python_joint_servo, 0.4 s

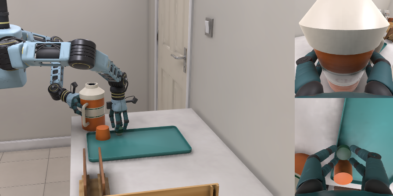R joints 97 36 -126 92 96 -59 139, 491 -191 46, 0 0 -100, 6 -100 0, 28, tips 19 -23 131, 19 22 131, -19 22 131, -19 -23 131. L joints 75 33 -132 119 -53 -53 -146, 402 -37 97, 63 -75 -21, -77 -64 0, 105, tips 18 61 131, 19 -61 131, -19 -60 132, -19 60 131. Torso joints 702. Base. Camera 72 -1599 663, 35 88 -31, 93 -37 0
right.servo_j([1.697, 0.633, -2.191, 1.601, 1.667, -1.024, 2.417])
right.gripper.move(0.028)
right.move_thumb(0.019, -0.023, 0.131)
right.move_index(0.019, 0.022, 0.131)
right.move_middle(-0.019, 0.022, 0.131)
right.move_ring(-0.019, -0.023, 0.131)
left.servo_j([1.308, 0.582, -2.307, 2.070, -0.920, -0.926, -2.556])
left.gripper.move(0.105)
left.move_thumb(0.018, 0.061, 0.131)
left.move_index(0.019, -0.061, 0.131)
left.move_middle(-0.019, -0.060, 0.132)
left.move_ring(-0.019, 0.060, 0.131)
torso.move(0.702)
base.move(0.000, 0.000, 0.000)

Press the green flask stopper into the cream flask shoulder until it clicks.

right.servo_j([1.686, 0.630, -2.193, 1.597, 1.660, -1.014, 2.420])
right.gripper.move(0.015)
right.move_thumb(0.019, -0.016, 0.131)
right.move_index(0.019, 0.014, 0.131)
right.move_middle(-0.019, 0.014, 0.131)
right.move_ring(-0.019, -0.016, 0.131)
left.servo_j([1.305, 0.580, -2.306, 2.067, -0.923, -0.928, -2.555])
left.gripper.move(0.090)
left.move_thumb(0.018, 0.030, 0.134)
left.move_index(0.020, -0.013, 0.131)
left.move_middle(-0.018, -0.010, 0.131)
left.move_ring(-0.018, 0.012, 0.131)
